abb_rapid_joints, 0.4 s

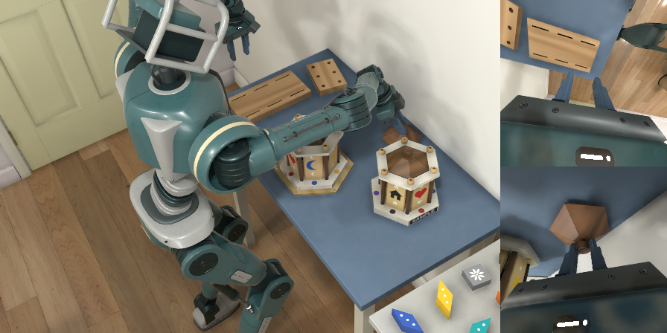R joints 89 8 -122 57 -103 66 103, 637 -152 54, 34 -34 -88, 70 71 0, 23. L joints 116 65 -104 128 -76 92 -29, 342 248 243, 0 1 -100, -100 2 0, 36. Torso joints 406. Base. Camera -323 -1111 1413, 28 61 -74, 84 -53 -12
T_ROB_R: MoveAbsJ [89.2,8.4,-121.8,56.7,-103.3,66.2,102.7], vmax, fine, tool0;
T_ROB_R: g_MoveTo 22.9;
T_ROB_L: MoveAbsJ [115.5,65.3,-103.5,128.5,-75.8,91.7,-29.0], vmax, fine, tool0;
T_ROB_L: g_MoveTo 35.7;
Set_torso [405.8];
Set_base [0.0,0.0,0.0];

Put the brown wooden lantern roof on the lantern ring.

T_ROB_R: MoveAbsJ [96.6,11.3,-119.0,62.6,-100.6,71.9,101.1], vmax, fine, tool0;
T_ROB_R: g_MoveTo 11.7;
Set_base [-0.1,0.0,0.0];
